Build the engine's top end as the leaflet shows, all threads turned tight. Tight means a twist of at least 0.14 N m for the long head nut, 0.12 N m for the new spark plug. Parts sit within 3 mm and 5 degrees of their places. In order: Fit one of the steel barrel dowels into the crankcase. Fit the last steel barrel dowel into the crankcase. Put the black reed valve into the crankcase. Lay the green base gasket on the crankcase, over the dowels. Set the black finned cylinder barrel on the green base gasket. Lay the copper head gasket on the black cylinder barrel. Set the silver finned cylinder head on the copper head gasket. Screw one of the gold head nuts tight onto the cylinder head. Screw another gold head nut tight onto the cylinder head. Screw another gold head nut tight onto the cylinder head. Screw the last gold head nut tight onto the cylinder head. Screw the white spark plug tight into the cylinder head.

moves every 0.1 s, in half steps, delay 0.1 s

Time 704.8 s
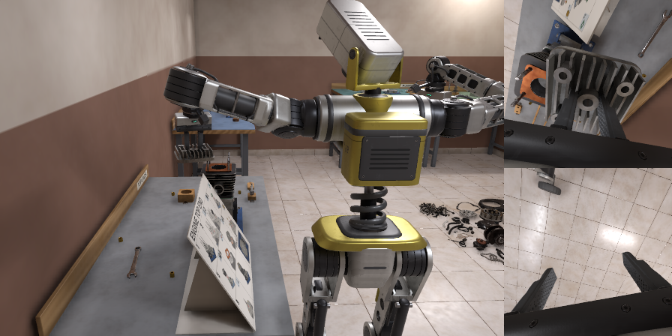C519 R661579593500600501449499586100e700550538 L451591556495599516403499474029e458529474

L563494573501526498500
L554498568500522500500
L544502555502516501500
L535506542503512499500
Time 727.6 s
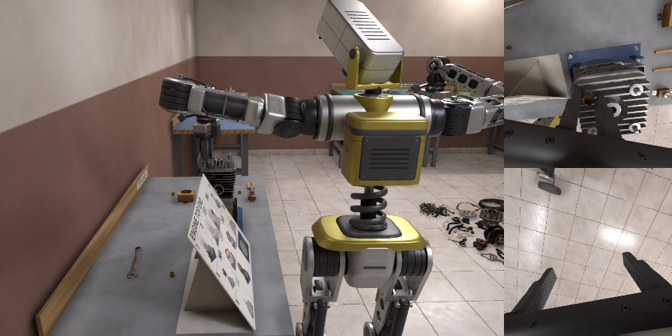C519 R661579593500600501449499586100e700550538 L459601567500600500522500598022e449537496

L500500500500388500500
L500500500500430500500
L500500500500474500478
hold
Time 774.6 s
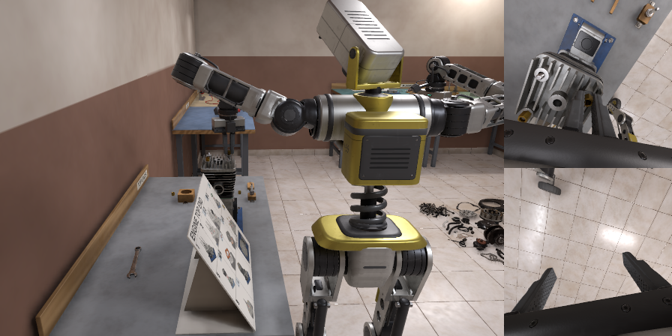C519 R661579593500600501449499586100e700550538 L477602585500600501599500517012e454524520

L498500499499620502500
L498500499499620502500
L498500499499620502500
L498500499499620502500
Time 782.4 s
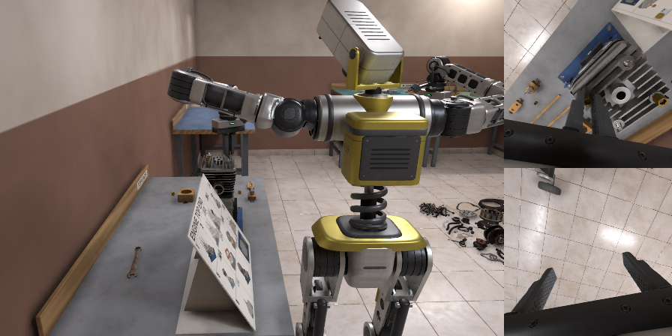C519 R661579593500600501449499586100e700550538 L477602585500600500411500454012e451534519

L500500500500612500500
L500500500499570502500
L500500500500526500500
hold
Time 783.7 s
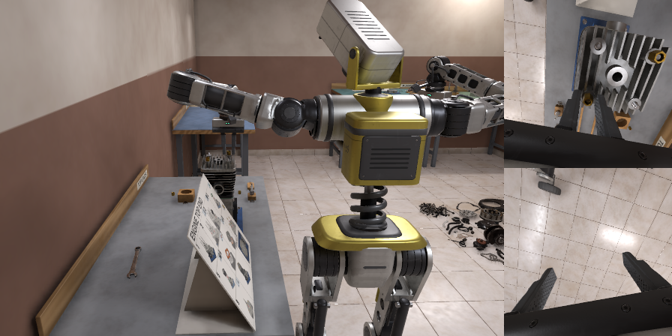C519 R661579593500600501449499586100e700550538 L477602585500600500400500494022e450535519

L500500500500382500500
L500500500500380500500
L499500502503380499500e501498498
L500500500503380499500
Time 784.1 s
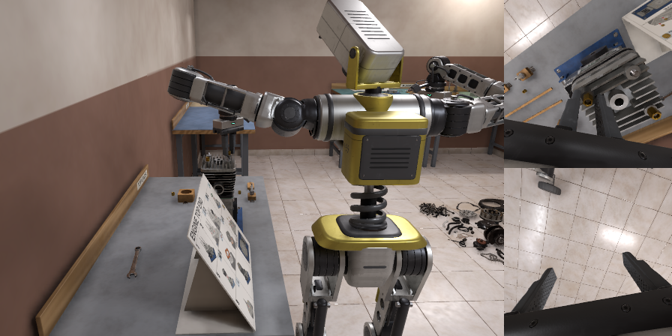C519 R661579593500600501449499586100e700550538 L477602585499600500440500420022e451533519

L501500498500380500500
L500498500500380500500
L499498502501382498500
L500500500501382498500e502494501
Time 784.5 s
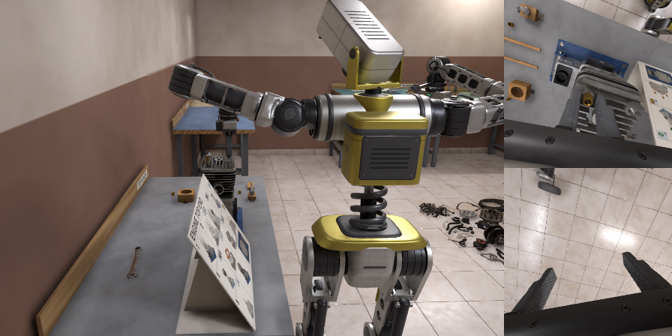C519 R661579593500600501449499586100e700550538 L477602585499600500523501403022e452531519

L500500500500380500500
L500500500500380500500
L500500500500380500500
L500500500500382500500
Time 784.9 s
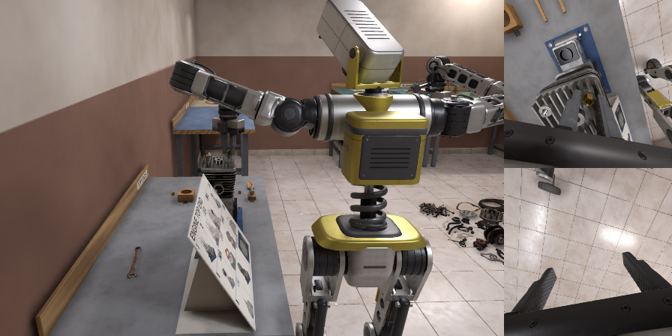C519 R661579593500600501449499586100e700550538 L477602585500600500589500455022e452528520

L500500500500382500500
L500500500502380501500e506486500
L500500500502380501500
L500500500501380498500
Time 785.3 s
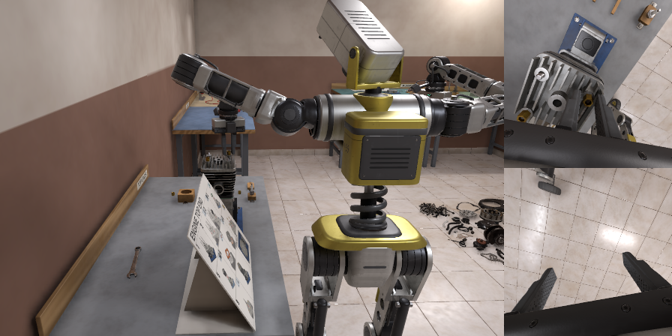C519 R661579593500600501449499586100e700550538 L477602585499600500592501539022e454524520

L500500500501380498500
L500500500500382500500
L500500500500382500500
L500500500500380500500
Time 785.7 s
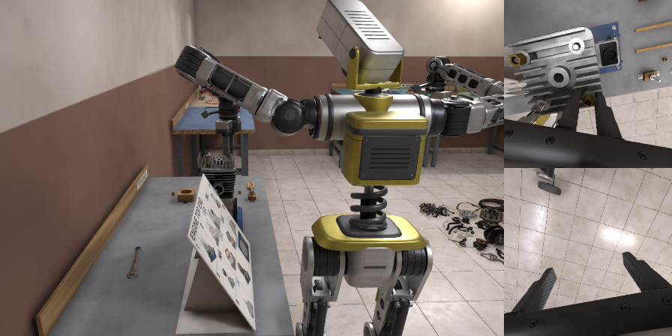C519 R661579593500600501449499586100e700550538 L477602585500600500529500596022e457519521

L500500500500388500500
L500500500500430500500
L500500500500474500478
hold
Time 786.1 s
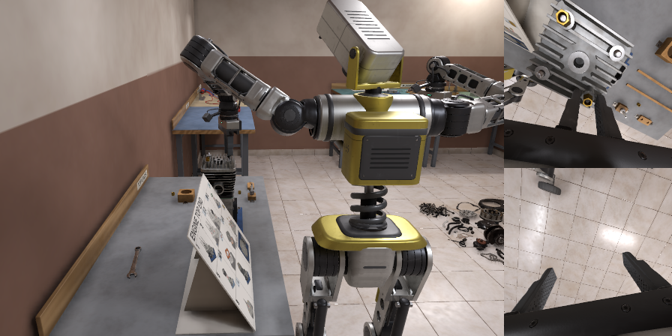C519 R661579593500600501449499586100e700550538 L477602585499600500466500594022e461513523

hold
hold
L500500500500508500500
L500500500500544500500
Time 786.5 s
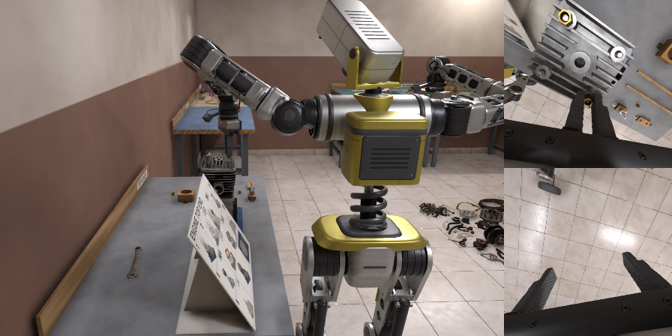C519 R661579593500600501449499586100e700550538 L477602585499600500466500594012e461513523

L500500500500584500500
L500500500500604500500
L500500500500608500500
L500500500500610500500
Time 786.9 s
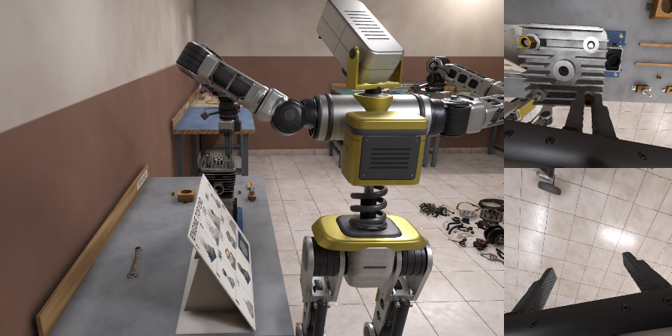C519 R661579593500600501449499586100e700550538 L477602585500600500525500597012e458517522

L500500500500610500500
L500500500500610500500
L500500500499610502500
L500500500499608502500
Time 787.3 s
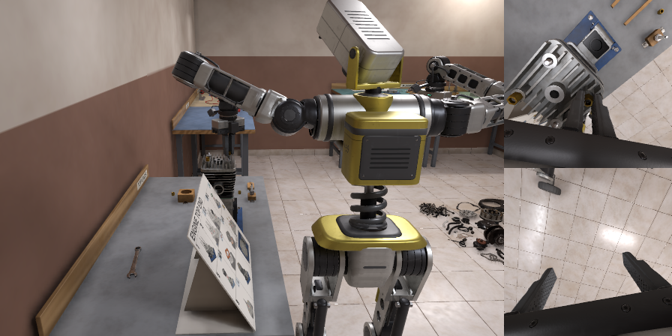C519 R661579593500600501449499586100e700550538 L477603585500600501587500549012e455523521

L500500500500608500500
L500500500500610500500
L500500500499610502500
L498500499499608502500
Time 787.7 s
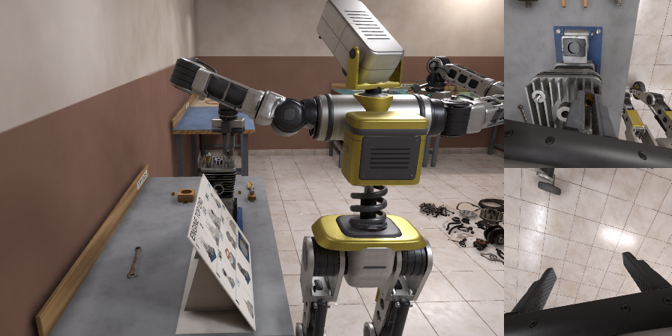C519 R661579593500600501449499586100e700550538 L477603585500600501596500471012e453527520

L498500499499608502500
L498500499499610502500e493520497
L498500499499610502500
L498500499499610502500
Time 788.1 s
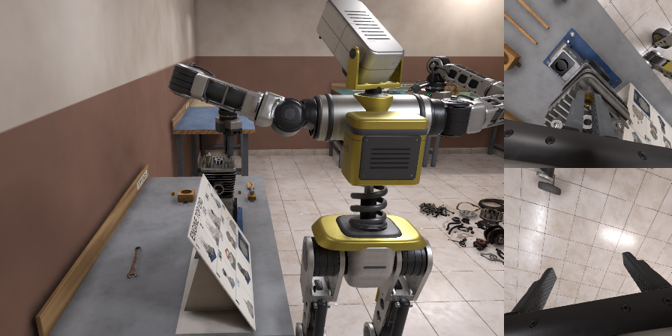C519 R661579593500600501449499586100e700550538 L477603585500600500546501411012e452531519

L498500499499606502500
L498500499499586502500
L498500499499566502500
L498500499500556500500
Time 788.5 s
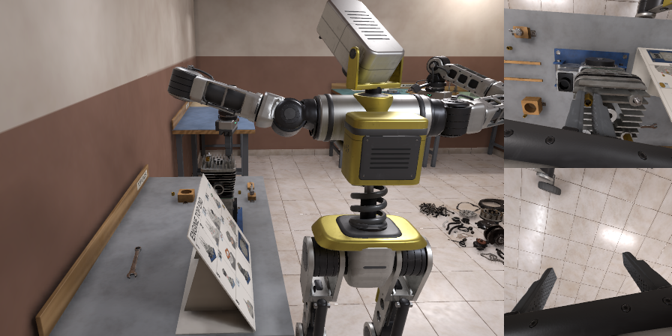C519 R661579593500600501449499586100e700550538 L477603585500600500480500402012e451533519

L500500500500554500500
L500500500500554500500
L500500500500554500500
L500500500500554500500
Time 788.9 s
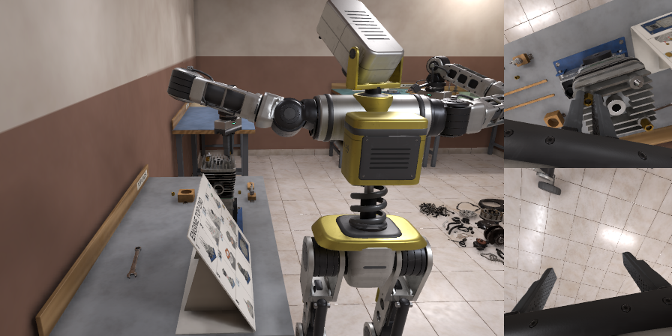C519 R661579593500600501449499586100e700550538 L477603585500600500445500416013e451533519

L500500500500552500500
L500500500500534500500
hold
hold
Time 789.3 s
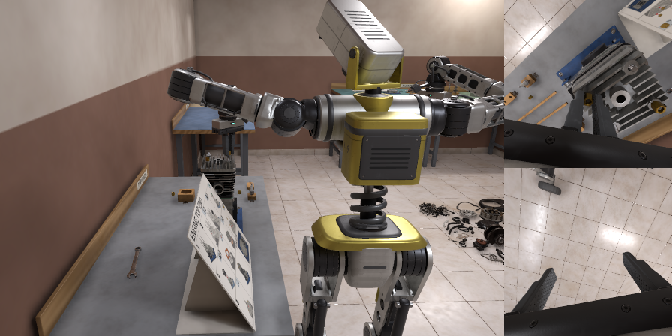C519 R661579593500600501449499586100e700550538 L477603585500600500423500436014e451534519

L500500500500500500510
hold
hold
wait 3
L510470496500508500500
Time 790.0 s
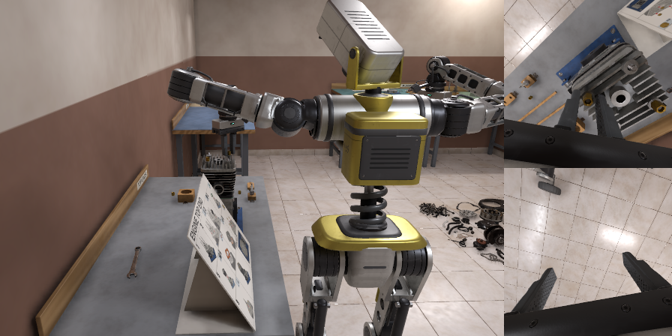C519 R661579593500600501449499586100e700550538 L477603585500600500423500436024e451534519

L523440490500520500500
L545426484500532500500e505478493
L564426476499542502500e510472502
L575428475499552502500
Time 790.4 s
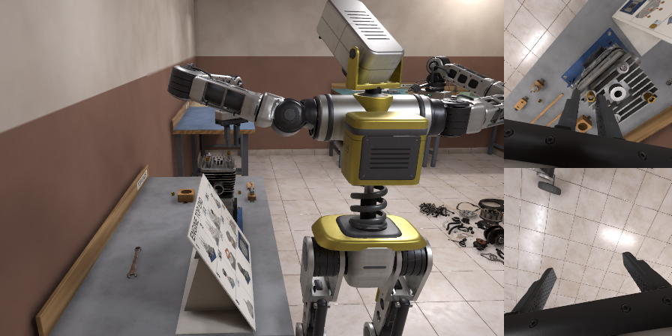C519 R661579593500600501449499586100e700550538 L482593583500600501415500447024e451531518

L580432474500560500500
L580434474498558499500
L576436477498550499500
L563448483498532499500
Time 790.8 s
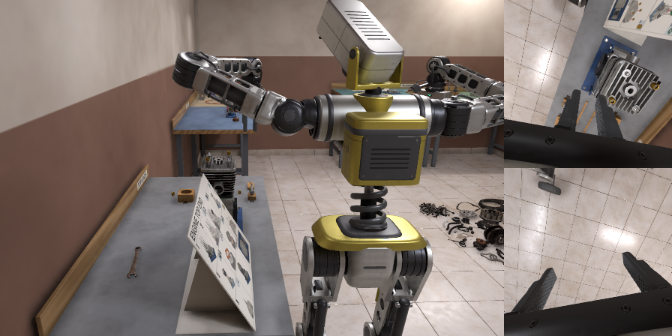C519 R661579593500600501449499586100e700550538 L498578578499600501401499485024e455522520

L548462487500514500500
L526480494
L510492497
L500500500499500497500
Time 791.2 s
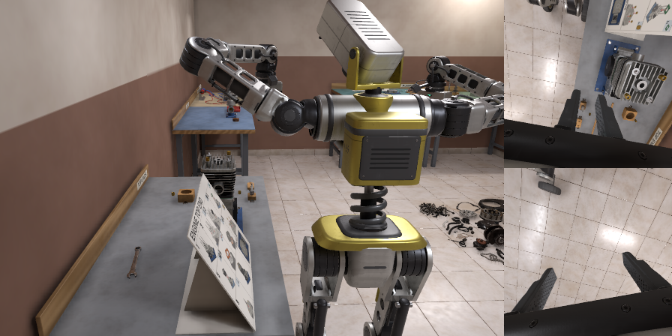C519 R661579593500600501449499586100e700550538 L509569575499600501400499500024e460514522

hold
hold
hold
B504500500
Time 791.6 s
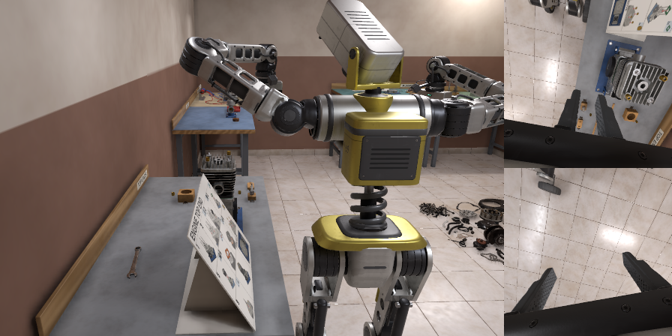C519 R661579593500600501449499586100e700550538 L509569575500600500400500500024e460514522

B512500499
B521500497
B529500496
B537500496
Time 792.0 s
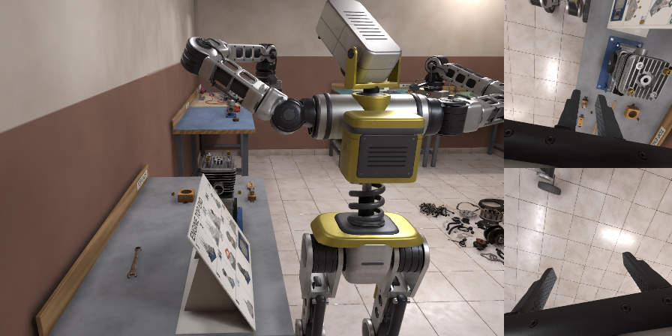C519 R662579599500600501450499587100e700550542 L509569581500600500400500500024e460514527

B544500495
B551500494
B557499493
B562499492
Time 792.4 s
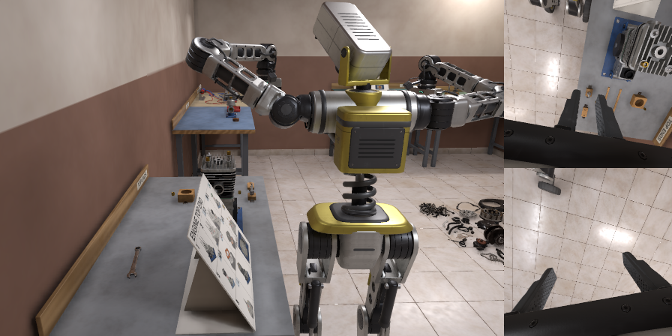C519 R663579617500600501451499587100e700550558 L511569602500600500400500502024e461514546

B566499492
B569500492
B571500492
B572500491
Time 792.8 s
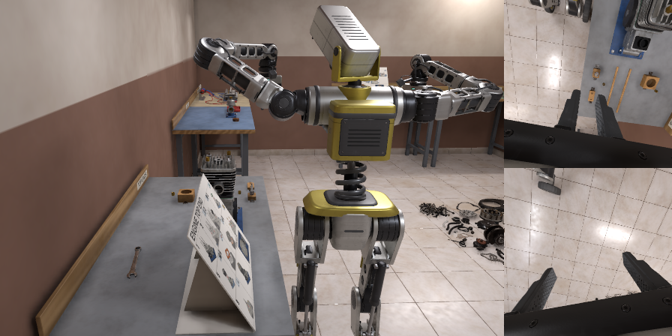C519 R667579643500600501453499588100e702550583 L514569632500600500400500504024e462514577

B572499491
B570499491
B568499492
B566500492
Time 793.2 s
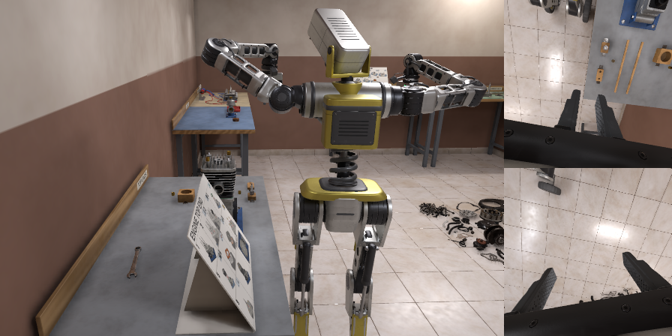C519 R671579672500600501456499590100e705550610 L518569664500600500400500507024e465514611

B562500493
B557500493
B551499494
B544499494
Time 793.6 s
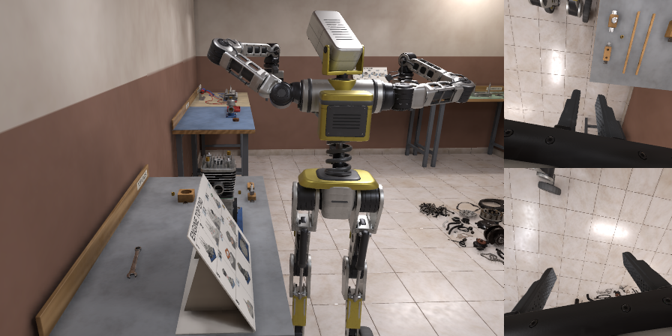C519 R675579696500600501458499591100e707550634 L521569691500600500400500509024e467514640

B536500495
B529500497
B521500498
B512500499
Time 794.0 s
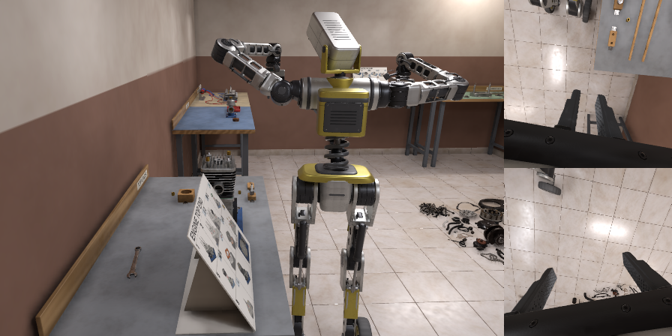C519 R677579709500600501459499591100e709550648 L524569707500600500401500510024e470514658

hold
B500500503
B500500508
B501500514
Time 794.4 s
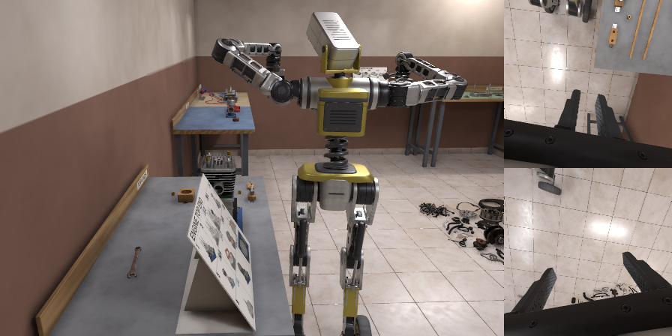C519 R677579711500600501458499591100e710550652 L524569708500600500400500510024e470514661

B501500519
B501500524
B501500529
R499500502 B501500534
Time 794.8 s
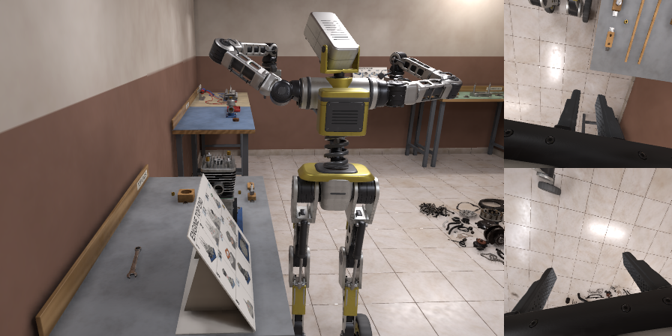C519 R671579717500600501453499588100e708550658 L519569705500600500400500504024e468514655

L498500499 B501500539
B501500544
R498500499 B501500548
B501500553
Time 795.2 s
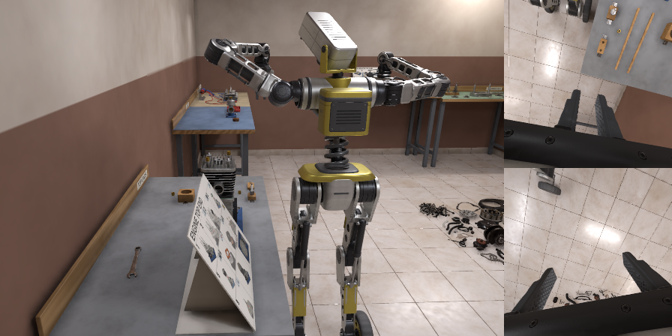C519 R659579728500600501443499582100e703550673 L509569696500600500400500492024e465514642

B502500557
B502500561
B502500564
B501500568
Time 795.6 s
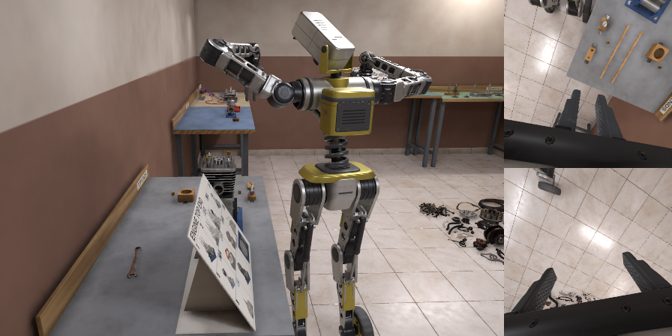C519 R639579740500600500429499571100e692550693 L497569683500600500403500475024e463514622

B502500571
B502500574
R499500501 B502501577
B502501580
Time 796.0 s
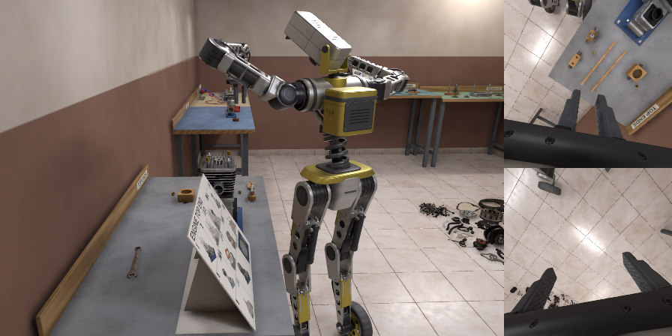C519 R612579750500600500416499554100e674550715 L485569664500600500411500455024e465514598

R499498498 B502500582
L499500498 B502500584
B502500585
B502500586
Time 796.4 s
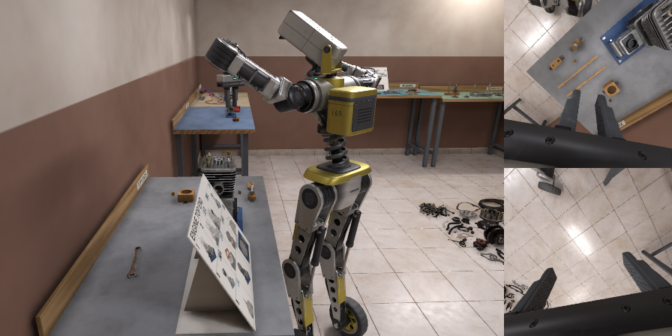C519 R580579754499600500405499532100e649550735 L477569640500600500425500434024e473515571

B502500587
R500500500 B502500588
B502500588
B502500588
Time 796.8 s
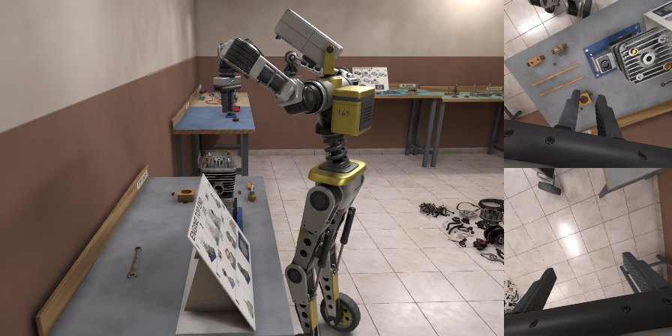C519 R545579749499600500400499506100e617550749 L475569612500600500444500417024e490515545

B502500588
B502500587
B502501586
B502501585
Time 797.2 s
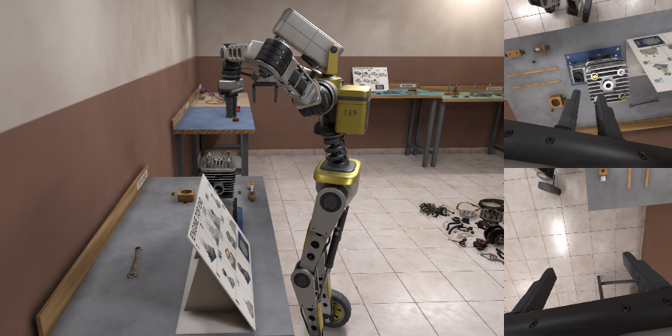C519 R513579736500600500402500481100e582550754 L481569586500600500467500405024e512515524

B502500584
B502500581
B502500579
B502500577
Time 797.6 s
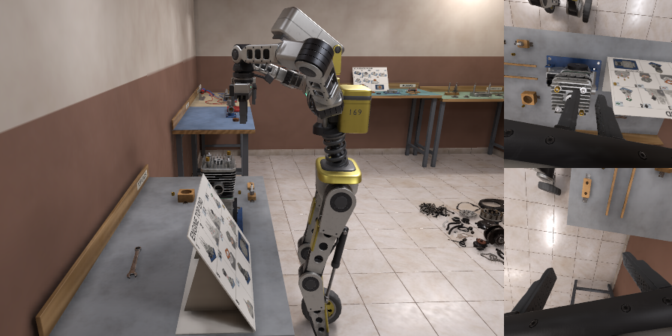C519 R487579716500600500410499457100e549550750 L492569563500600500492500400024e538515510

L500500500 B502500574
B502500570
B502500567
B502500564
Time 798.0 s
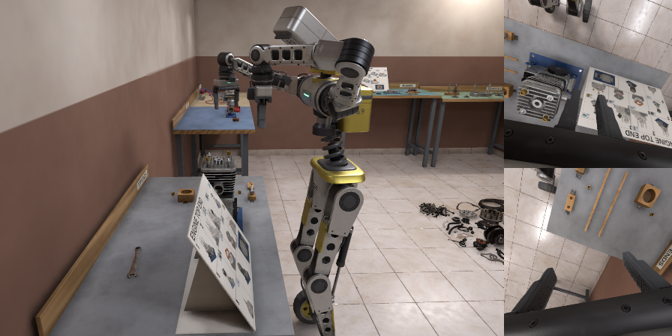C519 R468579694500600500421500439100e521550740 L507569545500600500513500401024e563515504

R502500501 B501500561
B501500556
B501500552
L499500502 B501500547
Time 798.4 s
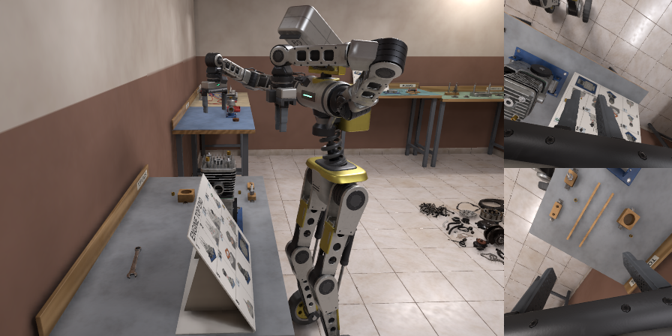C519 R457579673500600500433499426100e500550728 L521569534500600500530500405024e584515503

B501500543
B501500538
B501500534
R499500501 B501500529
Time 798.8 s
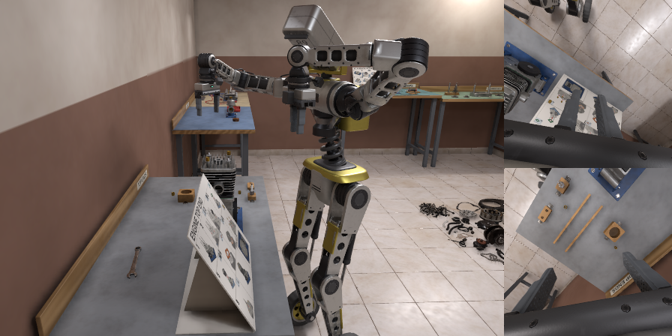C519 R451579658500600500443499418100e487550717 L532569527500600500542500409024e599514505

B501500523
B500500518
R500500503 L498500501 B500500513
R503500503 B500500508
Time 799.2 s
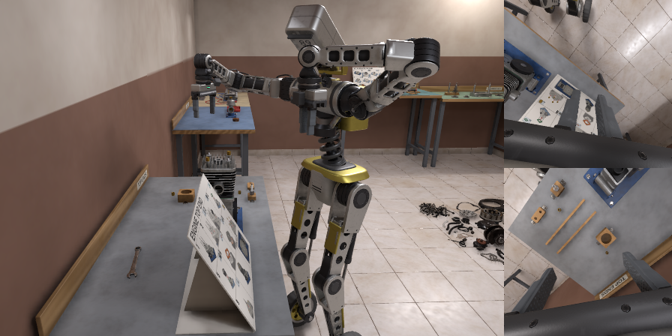C519 R449579649500600500448499414100e480550710 L538569524500600500548500412024e608514507

hold
hold
hold
E488500
E463500
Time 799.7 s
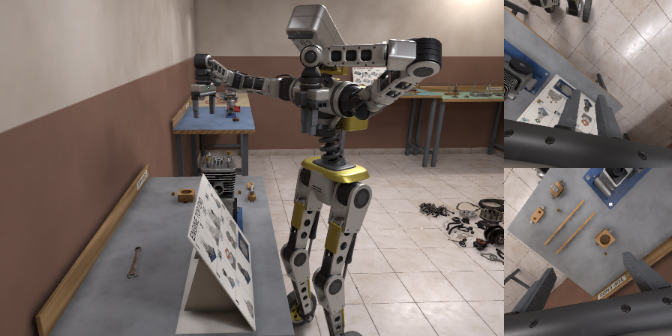C519 R449579648500600500449499414100e479550709 L539569524500600500549500413024e609514507

E435500
E419500
E425500
E450500
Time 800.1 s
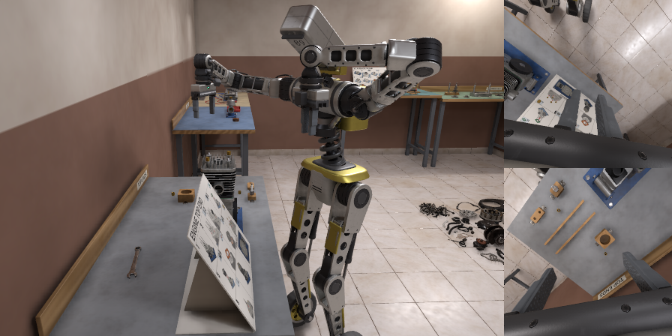C519 R449579648500600500449499414100e479550709 L539569524500600500549500413024e609514507

hold
hold
hold
hold
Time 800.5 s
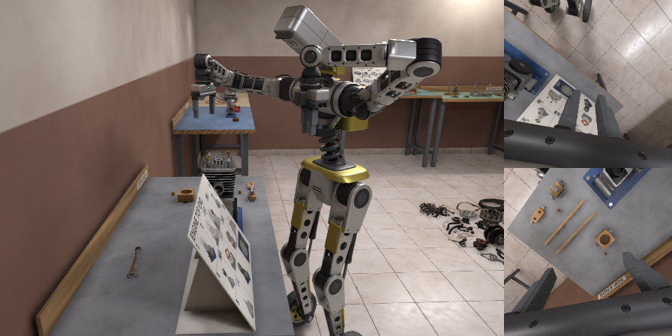C519 R449579648500600500449499414100e479550709 L539569524500600500549500413024e609514507

hold
hold
R485530503500502500500
R470564504500504500500
R459588507500508500500
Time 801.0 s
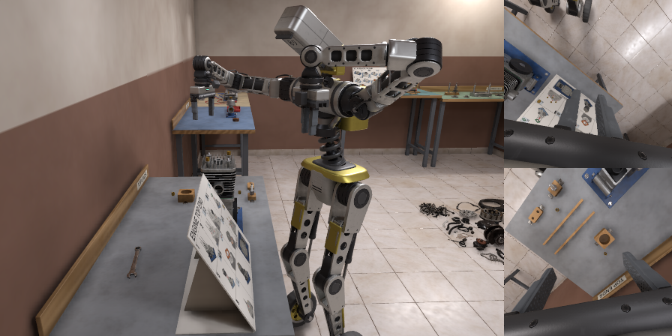C519 R447583649500600500448499415100e479551709 L539569524500600500549500413024e609514507

R455596507500510500500
R452600508500510500500
R452600508500510500460
R452600508502512501460
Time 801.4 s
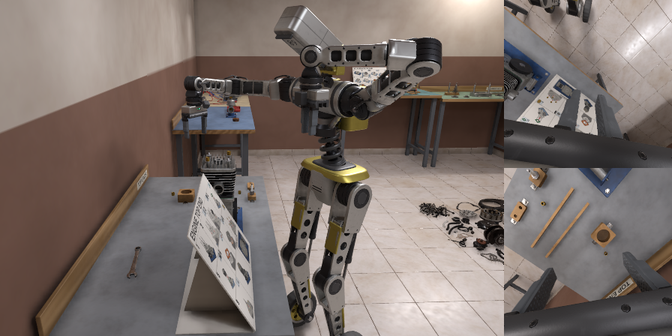C519 R438604650500600500442500418097e479556709 L539569524500600500549500413024e609514507

R450598507501512503460
R451598505499512502473
R451600505499512502500
R452600508500512500500
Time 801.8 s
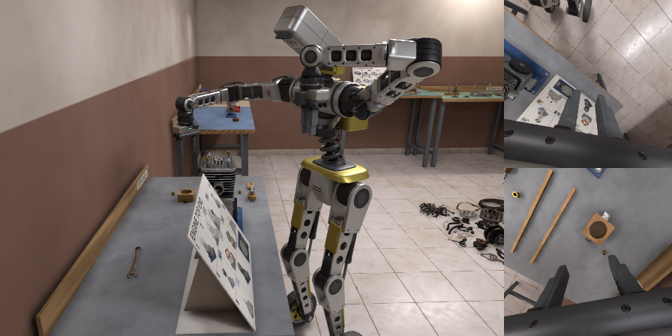C519 R427625652500600500435500424060e477563705 L539569524500600500549500413024e609514507

R450598507500512500500e483532456
R451598505500514500500e482534446
R451598505499514502500
R456592505499512502500
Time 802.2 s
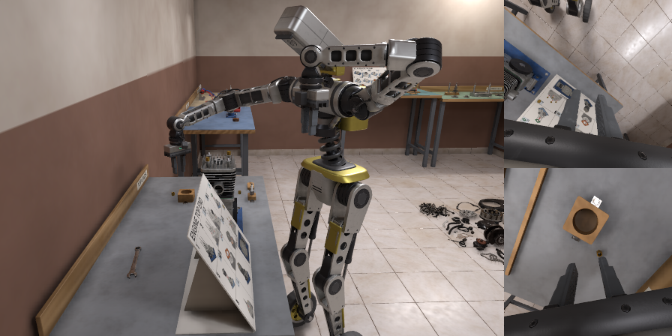C519 R417646653501600500428501430032e473570695 L539569524500600500549500413024e609514507

R460582505499512502500
R471564502
R484544500500504500500
R494522499
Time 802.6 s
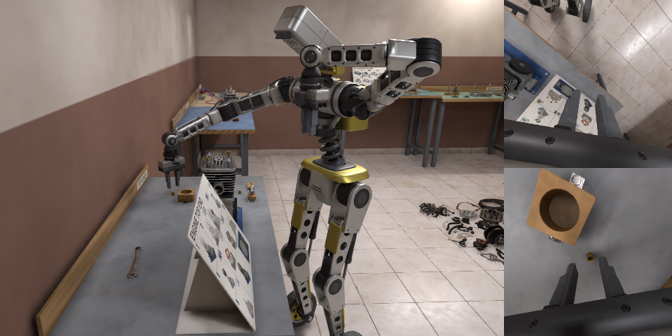C519 R410662655501600500424500435032e472579681 L539569524500600500549500413024e609514507

R498506499501502503500
hold
R500500500500500500500
hold
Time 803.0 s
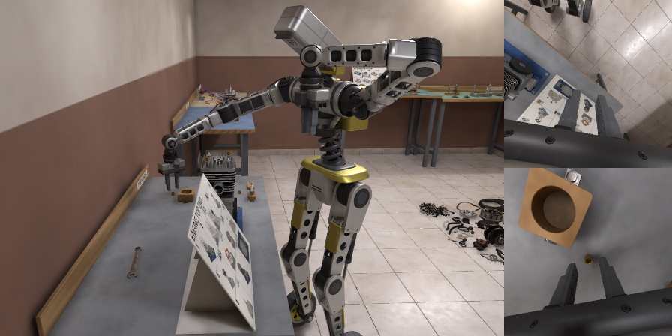C519 R410664655500600500423500436032e472581678 L539569524500600500549500413024e609514507

hold
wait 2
R499498497
hold
hold
